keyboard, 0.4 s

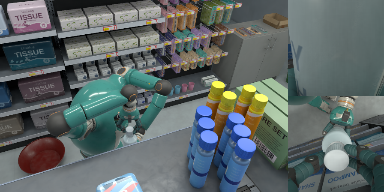R -63 853 779, -2 100 4, 100 2 9, 28, tips 0 -24 145, 12 20 146, -12 22 146. L -72 1051 730, -22 -2 -98, -98 -3 22, 12, tips 0 18 142, 12 -10 143, -12 -12 143. Camera 2078, 0 64 77, 100 -1 0

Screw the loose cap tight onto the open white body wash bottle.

R> f13 s2 k2 x15 L> x12
